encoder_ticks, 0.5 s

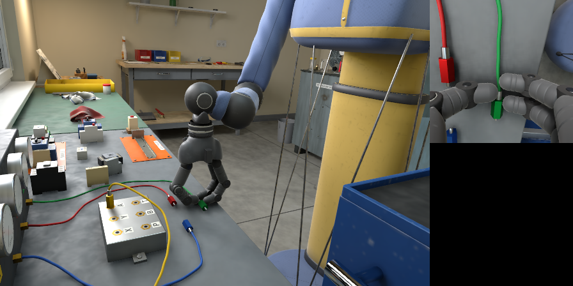R joints 15 6 -50 95 66 -109 167, 601 45 3, 0 5 -100, -100 5 0, 3, tips 0 -16 158, 15 7 160, -15 13 160. Torso joints 891. Camera 933 647 391, -49 -81 -31, -86 51 5
2219,2120,1478,3133,2802,809,3949,3,0,-16,158,15,7,160,-15,13,160,891

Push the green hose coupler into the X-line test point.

2221,2126,1473,3149,2788,809,3929,0,0,-13,157,15,5,158,-15,10,159,891
